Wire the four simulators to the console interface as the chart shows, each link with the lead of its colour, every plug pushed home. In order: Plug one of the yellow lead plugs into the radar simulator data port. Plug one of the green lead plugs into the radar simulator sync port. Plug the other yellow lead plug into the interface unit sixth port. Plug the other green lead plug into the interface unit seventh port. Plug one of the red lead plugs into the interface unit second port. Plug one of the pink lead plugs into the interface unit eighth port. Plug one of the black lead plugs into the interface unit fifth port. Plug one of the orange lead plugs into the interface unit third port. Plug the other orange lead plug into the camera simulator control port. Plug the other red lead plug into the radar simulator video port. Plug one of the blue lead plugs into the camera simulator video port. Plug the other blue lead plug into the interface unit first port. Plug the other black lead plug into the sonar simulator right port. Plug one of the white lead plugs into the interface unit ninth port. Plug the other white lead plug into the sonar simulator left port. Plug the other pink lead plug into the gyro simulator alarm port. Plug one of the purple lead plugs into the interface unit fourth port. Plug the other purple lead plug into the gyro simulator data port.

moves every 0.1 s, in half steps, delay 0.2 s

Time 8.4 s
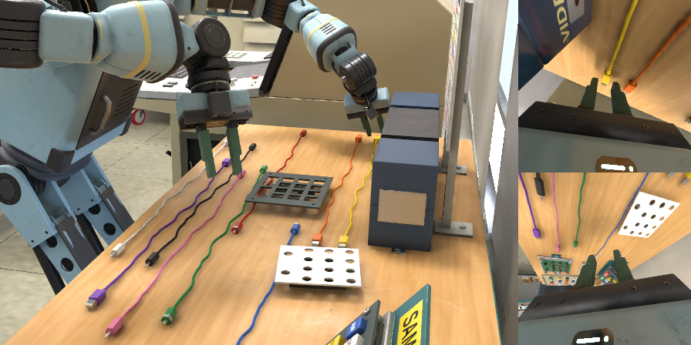C519 R487590507517587453594500535032e415531489 L580625694533584543406524524022e514543717

L503516505
hold
L500508502500500500478
hold
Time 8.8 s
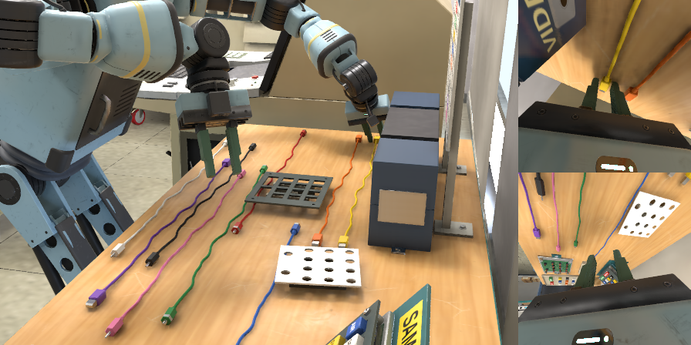C519 R487590507518587453594500535032e415531489 L580628695533584543406524524022e514545716

hold
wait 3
L493484504500500502500
L484462508501500506500
L464446511502500516500e495456528
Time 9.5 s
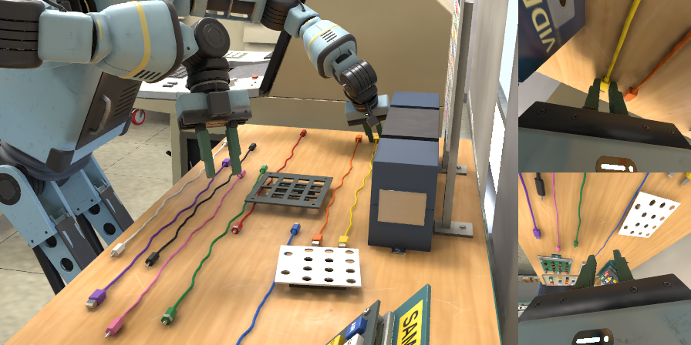C519 R487590507517587453594500535032e415531489 L580628695533584544406524524016e514544717

L443442512507502527500
L437446503509512527500
L444454489507522521500
L457468478505530513500
